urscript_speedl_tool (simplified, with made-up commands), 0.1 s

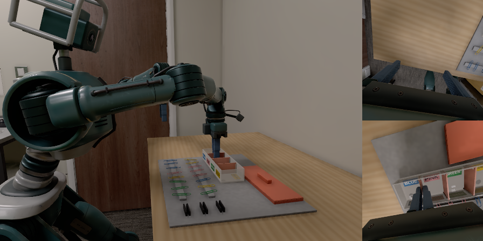R 120 265 841, 1 100 0, 15 0 -99, 5. L -84 160 1082, 0 100 0, 16 0 -99, 110. Base. Camera 305, 0 16 99, 100 2 0

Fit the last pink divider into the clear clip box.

right: speedl(in_tool([0.000, 0.000, 0.000, 0.00, 0.00, 0.00]), a=5)
right: rq_move(222)
left: speedl(in_tool([0.000, 0.000, 0.000, 0.00, 0.00, 0.00]), a=5)
left: rq_move(0)
set_base([0.000, 0.000, 0.00])
